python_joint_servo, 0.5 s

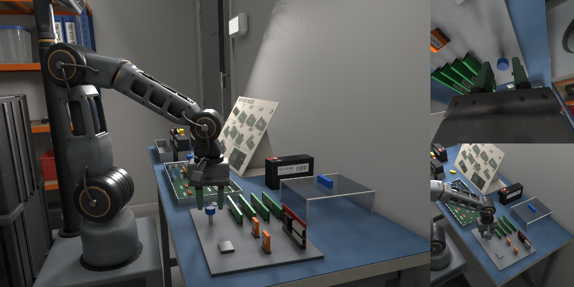R joints 21 -14 136 0 59 -94, 307 -95 66, 0 0 -100, -96 29 0, 38. Torso joints 402. Base. Camera 152 -783 362, 24 95 -21, 97 -25 -3
arm.servo_j([0.364, -0.250, 2.367, -0.004, 1.025, -1.643])
arm.gripper.move(0.038)
torso.move(0.402)
base.move(0.000, 0.000, 0.000)

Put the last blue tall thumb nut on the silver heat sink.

arm.servo_j([0.361, -0.227, 2.400, -0.007, 0.967, -1.635])
